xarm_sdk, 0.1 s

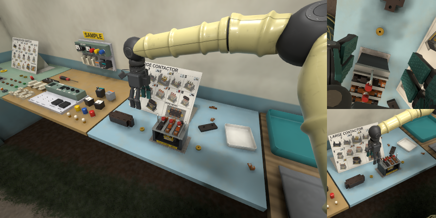R 649 293 196, 2 0 -100, 99 -14 2, 80. Base. Camera 133 26 580, 76 23 -60, 29 -96 0
arm.set_servo_cartesian([649.4, 293.5, 196.4, 179.1, -0.4, 82.0])
arm.set_gripper_position(606)
base.move(0.0, 0.0, 0.0)

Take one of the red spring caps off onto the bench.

arm.set_servo_cartesian([641.8, 235.0, 193.3, 179.7, 0.1, 81.9])
base.move(0.2, 0.0, 0.0)
